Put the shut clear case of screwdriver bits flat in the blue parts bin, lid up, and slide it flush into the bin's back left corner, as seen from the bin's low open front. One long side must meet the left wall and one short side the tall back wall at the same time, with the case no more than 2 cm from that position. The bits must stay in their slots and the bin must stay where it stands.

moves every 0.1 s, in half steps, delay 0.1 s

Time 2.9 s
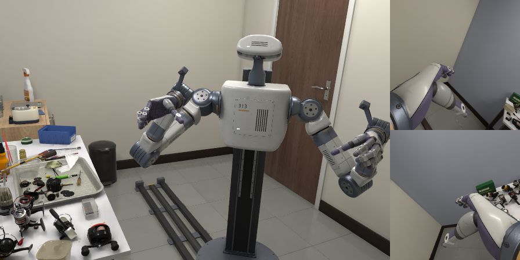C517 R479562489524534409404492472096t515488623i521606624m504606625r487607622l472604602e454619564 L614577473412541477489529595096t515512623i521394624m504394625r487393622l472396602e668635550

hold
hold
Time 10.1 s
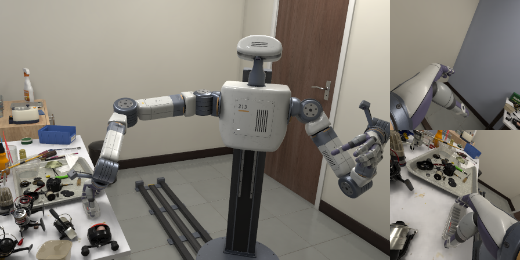C517 R408655520482598497455495589096t508489622i522608623m504605622r487605620l470608600e433579574 L614577473412541477489529595096t515512623i521394624m504394625r487393622l472396602e668635549

R497420501500498500500
R491420503500488500500
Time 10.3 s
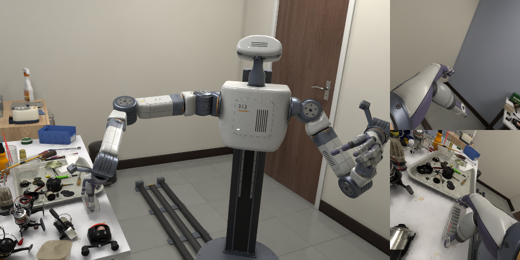C517 R408649520482598497455495589096t509489622i522608623m503605622r487605620l470608600e432577576 L614577473412541477489529595096t515512623i521394624m504394625r487393622l472396602e668635549

R481426504500474500500
R467442507500460500500e488474552
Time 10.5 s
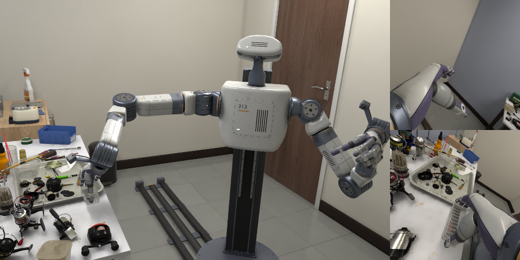C517 R407640521482598496452495588096t509489622i522608623m503605622r487605620l470608600e431574579 L614577473412541477489529595096t515512623i521394624m504394625r487393622l472396602e668635549

R459456509500448500500e485480560
R456466512500444500500e487486568
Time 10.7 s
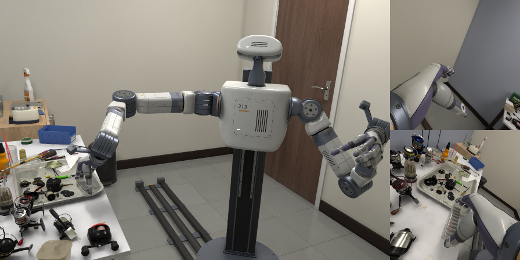C517 R404633521483598493440495580096t509489622i522608623m503605622r487605620l470608600e430571584 L614577473412541477489529595096t515512623i521394624m504394625r487393622l472396602e668635549

R455468511500444500500
R456474510500444500500
